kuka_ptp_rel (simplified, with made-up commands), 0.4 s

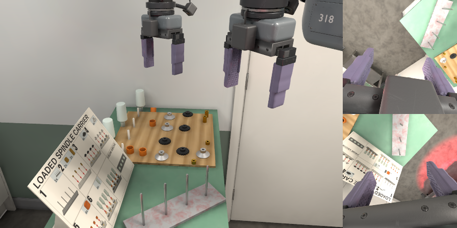R joints -30 133 30 127 -56 22 145, 404 -289 503, 4 7 -100, -21 98 6, 94. L joints 148 -1 -132 113 -30 39 -157, 392 -3 538, 0 0 -100, 0 -100 0, 94. Torso joints 741. Base. Camera 757 310 738, -47 -74 -47, -84 54 -1

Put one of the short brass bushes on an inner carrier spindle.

R: PTP_REL {A1 -2.32, A2 -5.46, A3 -1.70, A4 0.57, A5 4.08, A6 -6.17, A7 -17.78}
L: PTP_REL {A1 -0.08, A2 -0.03, A3 -0.03, A4 0.02, A5 0.02, A6 -0.11, A7 0.01}
